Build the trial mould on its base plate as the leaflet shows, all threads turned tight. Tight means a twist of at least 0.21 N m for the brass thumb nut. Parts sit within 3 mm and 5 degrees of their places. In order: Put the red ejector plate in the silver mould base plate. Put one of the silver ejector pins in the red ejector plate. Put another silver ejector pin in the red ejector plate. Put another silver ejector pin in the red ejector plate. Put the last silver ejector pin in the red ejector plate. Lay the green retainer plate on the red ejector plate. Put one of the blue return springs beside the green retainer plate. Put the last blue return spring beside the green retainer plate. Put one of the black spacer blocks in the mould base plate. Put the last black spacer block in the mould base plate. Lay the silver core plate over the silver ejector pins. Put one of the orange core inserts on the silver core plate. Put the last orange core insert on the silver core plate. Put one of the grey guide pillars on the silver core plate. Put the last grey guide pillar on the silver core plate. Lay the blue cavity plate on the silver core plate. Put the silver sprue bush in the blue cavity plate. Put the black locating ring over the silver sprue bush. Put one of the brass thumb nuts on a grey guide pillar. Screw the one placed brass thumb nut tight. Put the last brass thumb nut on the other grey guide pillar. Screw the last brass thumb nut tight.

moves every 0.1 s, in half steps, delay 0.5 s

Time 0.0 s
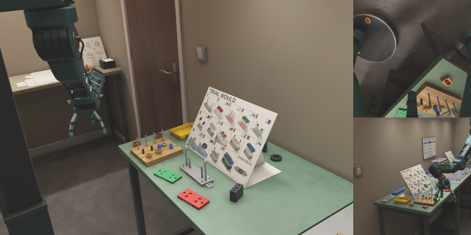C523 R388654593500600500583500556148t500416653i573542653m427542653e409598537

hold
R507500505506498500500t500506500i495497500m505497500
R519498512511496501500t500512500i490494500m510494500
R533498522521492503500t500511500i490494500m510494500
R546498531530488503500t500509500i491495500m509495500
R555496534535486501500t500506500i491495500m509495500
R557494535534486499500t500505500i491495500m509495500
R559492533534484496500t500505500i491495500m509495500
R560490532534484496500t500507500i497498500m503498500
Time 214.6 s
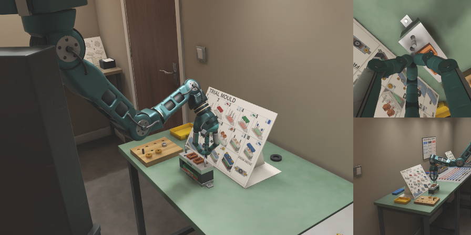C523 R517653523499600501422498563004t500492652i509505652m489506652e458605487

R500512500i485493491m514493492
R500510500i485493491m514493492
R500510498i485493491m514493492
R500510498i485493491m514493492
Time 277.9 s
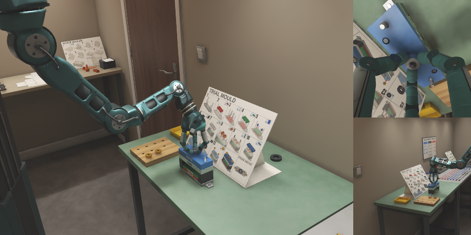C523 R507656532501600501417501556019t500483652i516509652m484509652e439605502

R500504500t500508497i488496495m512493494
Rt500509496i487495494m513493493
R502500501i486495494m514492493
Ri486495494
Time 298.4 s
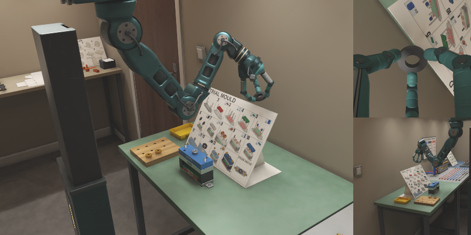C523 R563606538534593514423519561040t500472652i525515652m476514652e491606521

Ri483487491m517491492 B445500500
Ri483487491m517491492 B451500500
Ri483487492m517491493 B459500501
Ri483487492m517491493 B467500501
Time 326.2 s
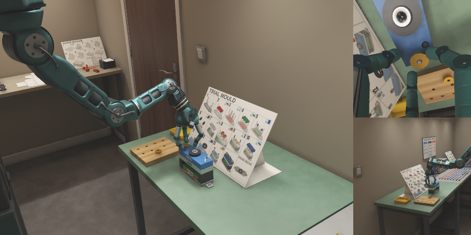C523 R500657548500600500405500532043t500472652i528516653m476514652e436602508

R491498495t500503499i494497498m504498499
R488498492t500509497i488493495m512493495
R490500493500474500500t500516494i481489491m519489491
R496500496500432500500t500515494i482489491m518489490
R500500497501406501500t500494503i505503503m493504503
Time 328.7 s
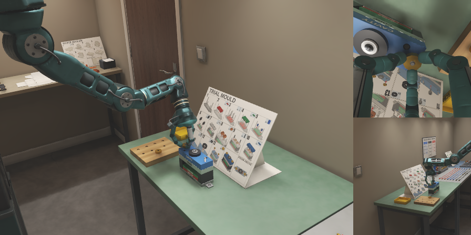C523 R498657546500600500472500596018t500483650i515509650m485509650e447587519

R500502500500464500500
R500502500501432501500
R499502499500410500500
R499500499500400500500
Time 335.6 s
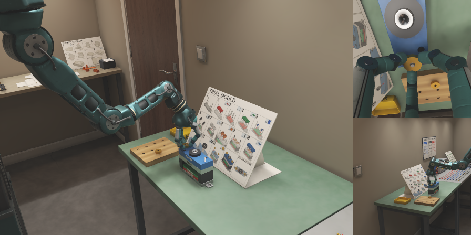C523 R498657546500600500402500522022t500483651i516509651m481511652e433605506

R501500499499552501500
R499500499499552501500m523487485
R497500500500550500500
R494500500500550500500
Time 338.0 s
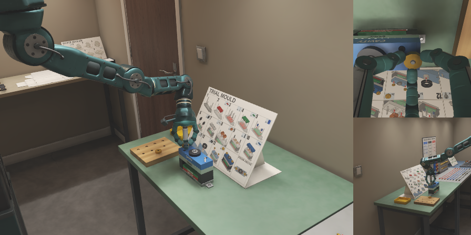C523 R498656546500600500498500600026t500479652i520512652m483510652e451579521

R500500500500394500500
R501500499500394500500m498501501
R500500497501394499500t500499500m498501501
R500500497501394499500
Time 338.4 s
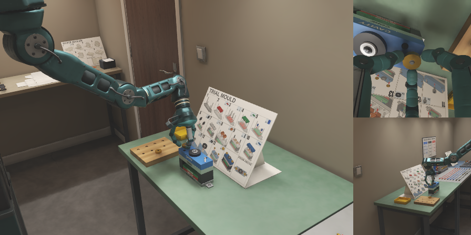C523 R498656547499600501441499580032t500476652i523513652m480512651e441595514

R501500499500394500500
R501500499501418499500
R501500499501460499500
hold
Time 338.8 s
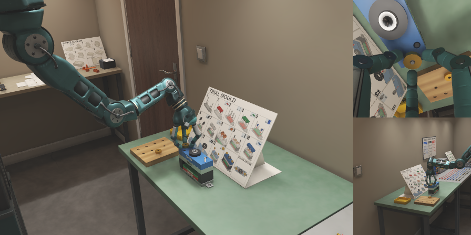C523 R498656547499600500401499514035t500474652i523513652m478513652e433606504

hold
R500502500t500502500i498499500m502499500
R500502500501500501500t500505500i496498500m504498500
R500502500
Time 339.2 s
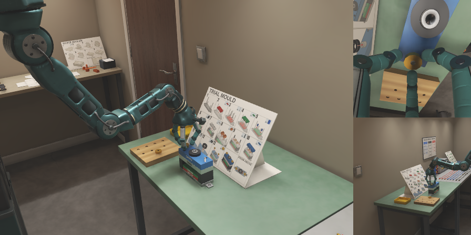C523 R498656546500600500409500459036t500474652i523513652m477513652e431609498

R500502500499504501500t500505500i496498500m504498500
R500500500499522501500t500505500i501500500m504498500
R500500500500538500500t500505500m499500500
R499500501500546500500t500503499i495497498m505497498
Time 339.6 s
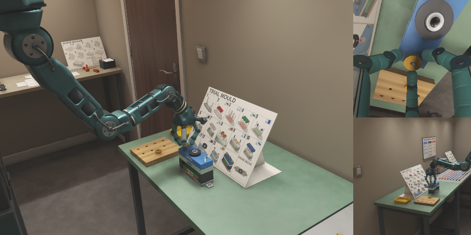C523 R498657547500600500409500458032t500476652i521512652m479512652e431609498

R500500500499550499500t500511495i484491493m516491492
R499500499499550499500t500517490i476486486m523487486
R499500499500548500500t500515492i480488489m518489489
R499500499499548501500t500517491i478487487m519489488
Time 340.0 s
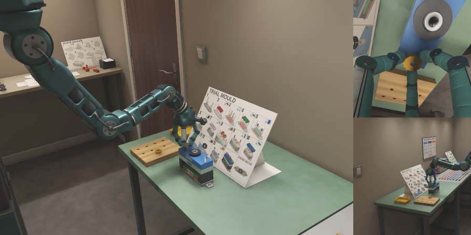C523 R498657547499600500404499472027t500481653i520512652m481511653e431609500

R497498497499550501500t500518490i475485484m521488487
R496498499500552500500t500520489i472483482m524486485
R497498503500552500500i474484483m526485484
R499498504500550500500i476485484
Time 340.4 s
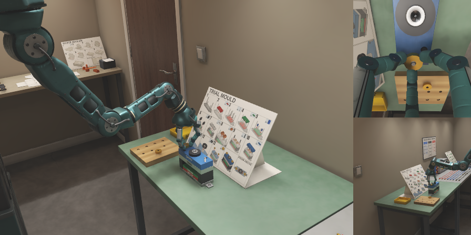C523 R498657547500600500400500503022t500482652i519511652m484509651e432607503

R500500506500550500500m527484482
R503500503499552501500
R503500500499552501500i476486485m524485484
R499500499499550501500t500522488i474484483m522486485
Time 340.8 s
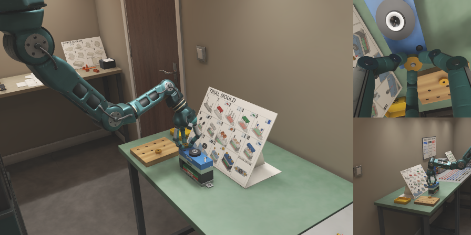C523 R498657546500600500408500539022t500483651i517510651m481511652e435603508

R496500499500550500500
R494500500500552500500t500520489i472483482m522487486
R494500503499552501500
R499500504500552500500
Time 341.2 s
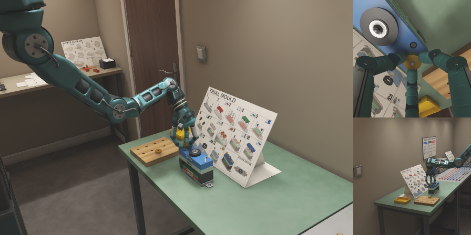C523 R498657547500600500431500573021t500482651i519511652m485509650e439597513

R502500504501552501500i475484483m526484484
R503502503501552501500i476485484
R503502500500548500500i477485485m524485485
R499500499500530500500i477485485m522486486
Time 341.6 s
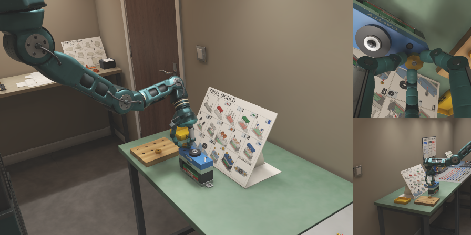C523 R498657546500600500458500591022t500483651i518510652m482510651e444590517

Rt500522488i474483483m521487486
Ri474482482m521486486
Ri474482482m521486486
Rt500516492i480486488m516490491
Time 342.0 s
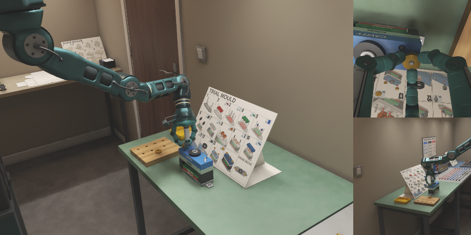C523 R498657547500600500493500600022t500480652i517510651m484509651e451579521

R497500503t500506498i493495497m506496498
R497500503501498501500t500499500i500500501m499500500
R497500503501496501500t500499500i501500500
R497500503500490500500t500499499i501501499m499501499
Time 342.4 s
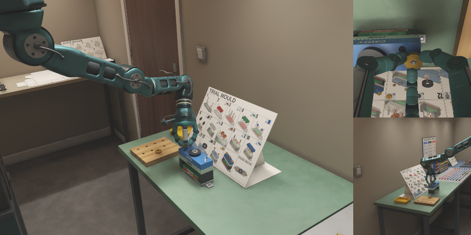C523 R498657546500600500502500600021t500482651i519511652m485509651e452578522

R497500503500464500500t500499499i502501499m499501499
R499500501500436500500t500497500i503502500m497502500
R497500500501420499500t500497499i502501500
R500500500503408500500m498501500
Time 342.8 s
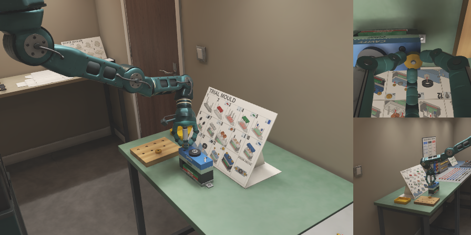C523 R498656546499600500500500600026t500479652i520512653m483510652e452578522

R499502499501398501500t500499500
R501500499501394499500m499501500
R500500500501392499500t500499501m498501501
R500500497501394499500m498501501
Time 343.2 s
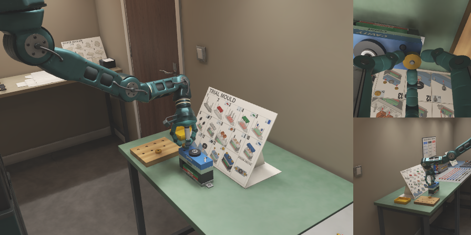C523 R498656547499600500468500595031t500477652i522513652m481511651e444590517

R500500497501394499500t500499501i500500501m498501501
R500500497501394499500
R501500499501410499500t500499500
R503500500501452499500
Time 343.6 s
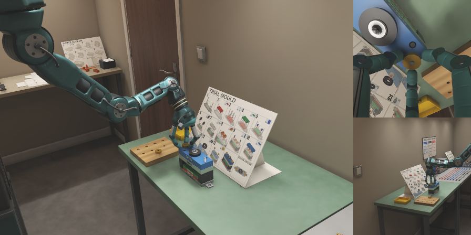C523 R498656547499600500411499546033t500475652i523513652m479512651e435603508

R503500500500486500500
R500500500
hold
Rt500504500i495497500m503498500
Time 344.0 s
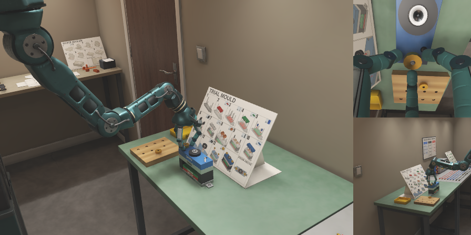C523 R498656547499600500407500464036t500474653i523513653m478513652e431609499

R499502499t500505500m504498500
Ri495497499m504498500
Rt500505500i499499499m504498500
R499502501500508500500t500505500m502499500
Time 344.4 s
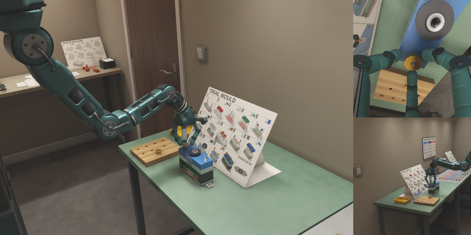C523 R498656547500600500409500458036t500473652i523513653m478513652e431609498

R499500501500526500500t500505500m499500500
R500500500500542500500t500505497i490494496m509495496
R500502500500548500500t500513492i480488489m519489489
R500500500500550500500t500521488i471483482m528484482
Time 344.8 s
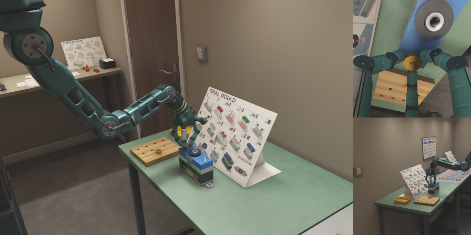C523 R498657546499600500409500458028t500478652i519511653m481511653e431609498

R500498500497550500500i472484482
R500498500497550500500m525486484
R499498499500550500500m524487485
R497498497500550500500t500519490
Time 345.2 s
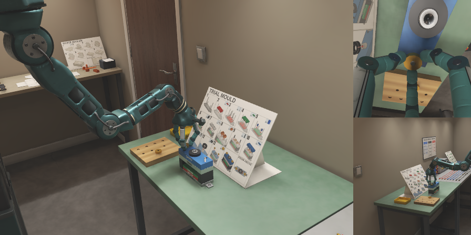C523 R498657547499600501402500479025t500481652i519511652m482510652e431608501

R497498497500550500500
R497500500500550500500i471483481m526486484
R499500504500552500500i473485482m528485482
R500500506500552500500
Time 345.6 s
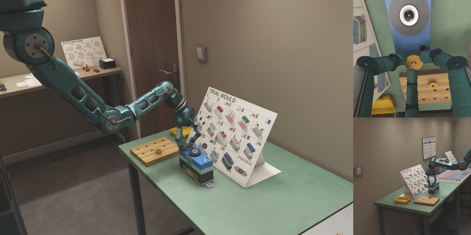C523 R498657547500600500402500520022t500482651i520511653m485509651e433605505

R503500503499552501500
R503500500499552501500t500522488i475486483m525487483
R500500497500550500500t500522488i473485482m524487484
R496500499500550500500m522488486
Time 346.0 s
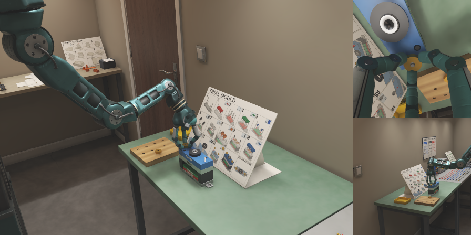C523 R498657546500600501413499549022t500482651i517510652m482510652e436601509

R494500500499552501500
R496500502499552501500
R502500504500552500500t500519490i473484482m527486484
R503500506501552499500i474485483m528485483
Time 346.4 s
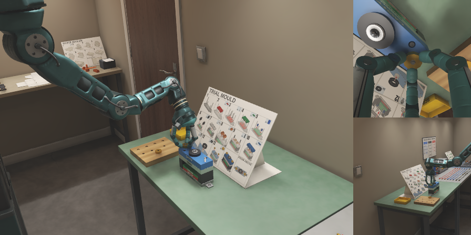C523 R498657547500600500437500578022t500482651i519511652m485509651e441595514

R503502503501552501500
R501502499501544501500t500523488i476486484m524487484
R500500497500524500500i477486485m523488486
R499500499i475485483
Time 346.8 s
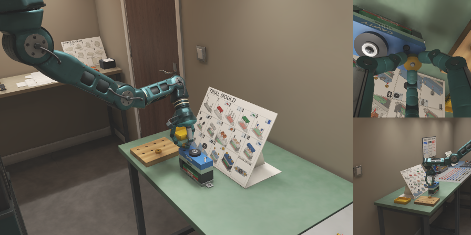C523 R497657546500600499469500595022t500482651i517510652m482511652e447587519

Ri474483482
Ri473483482
Ri474483483
Ri474483483
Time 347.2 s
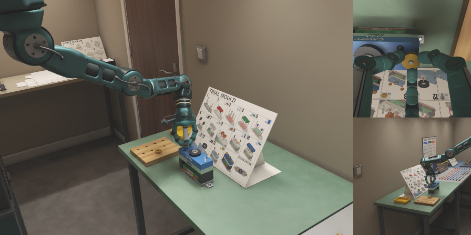C523 R498657547500600500501500600022t500480652i518510652m485509651e452577522

Ri474483483
Ri474482482
R497500500500502500500i474482483
Ri474482483
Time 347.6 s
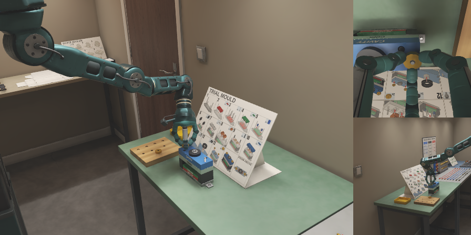C523 R498657547500600500501500600022t500481652i518510652m485509651e453577522

Rt500513494i483489491m514492493
Rt500502499i497498499m503499499
Rt500499500i501500500m499500500
Rt500499500m499501500
Rt500498500i501501500m499501500
R499502501t500498500i502501500m499501500
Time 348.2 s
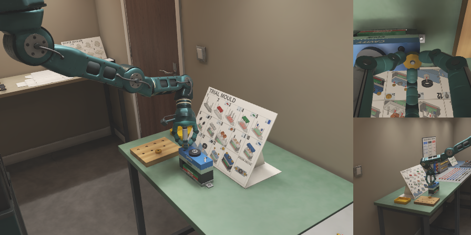C523 R498656547500600500502500600026t500478652i519511652m483510652e452577522

Rt500497499i503502499m498501499
Ri502501500m498501499
Rt500499500
Rm498501500
Rt500499501i501500500m498501501
Rm498501501
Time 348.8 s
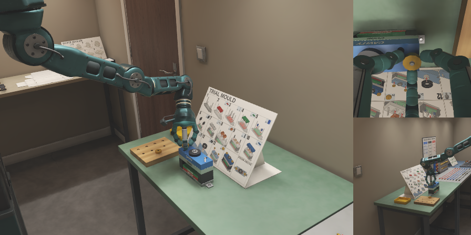C523 R498657547500600500502500600030t500476652i521512652m481511652e453577522

Rm498501501
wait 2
R500500500500474500500t500499500
R500498500500448500500
R499500499500434500500
R499498499500424500500
R499500499500418500500
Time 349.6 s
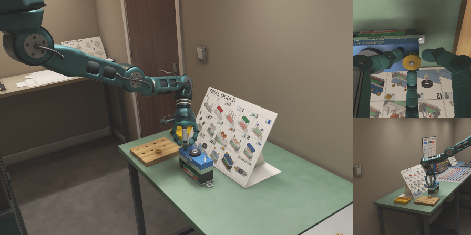C523 R498657547500600500502500600035t500474652i523513652m478513652e453577522

R499502499500416500500
R500502500500428500500
R500502500501460499500
hold
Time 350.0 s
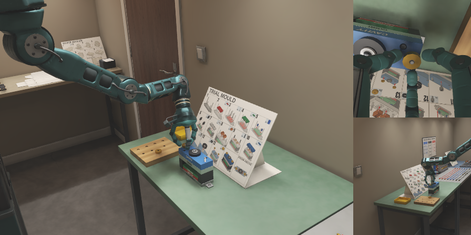C523 R498656547499600500457500590036t500473652i523513652m478513652e444591517

hold
Rt500501500i499500500m501499500
Rt500505500i496498500m504498500
hold
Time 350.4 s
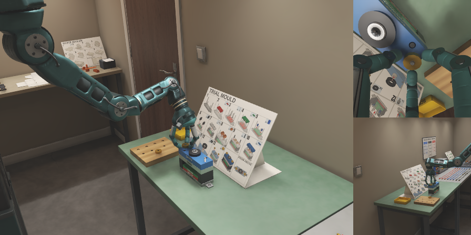C523 R498657547500600500420500560036t500473652i523513652m478513652e437600511

Rt500505500i496498500m504498500
Rt500505500i496498500m504498500
Rt500505500i501500500m504498500
Rt500502499i497498499m503498499
